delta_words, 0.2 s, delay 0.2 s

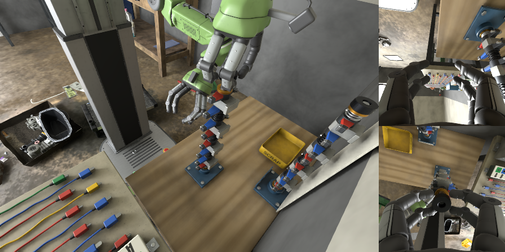R 84 190 292, 0 100 0, -58 0 -82, 26, tips 19 -21 131, 18 21 130, -18 22 130, -18 -21 130. L -7 395 396, -45 74 -50, 74 0 -67, 50, tips 19 33 147, 18 -33 147, -18 -33 147, -18 33 147. Base. Camera 1285, 4 75 66, 100 -5 0

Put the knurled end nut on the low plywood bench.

R left 1 tipaway 0 close 6t500505500i500495500m500495500r500505500 L right 0 close 1t500500500i500500500m500500500r500500500 B500500500
